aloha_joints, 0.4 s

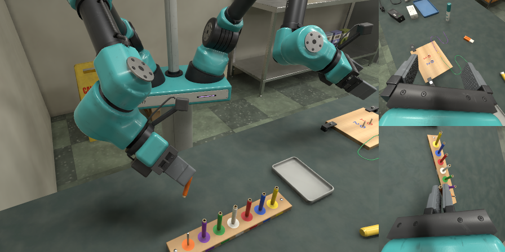R joints -8 51 69 33 44 54, 784 -75 123, 28 69 -67, 86 13 50, 8. L joints 3 27 122 -100 74 -45, 599 428 189, 23 85 -48, 93 -34 -14, 94. Camera 1130 -121 485, -80 13 -58, 17 98 -1
[0.049, 0.479, 2.132, -1.743, 1.290, -0.781, 1.00, -0.134, 0.883, 1.209, 0.570, 0.767, 0.947, 0.08]

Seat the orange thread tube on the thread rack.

[0.049, 0.479, 2.132, -1.742, 1.290, -0.781, 1.00, -0.071, 0.904, 1.154, 0.729, 0.774, 1.064, 0.00]
